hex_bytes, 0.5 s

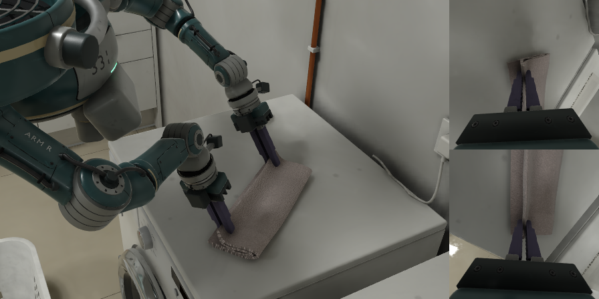R 9 736 770, 33 94 6, 85 -26 -46, 6. L 116 738 985, 43 87 -26, 78 -50 -38, 5. Camera 772, 1 58 81, 100 -1 0

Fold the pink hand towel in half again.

81783E66E8008008007E580E85967D8008008007B8
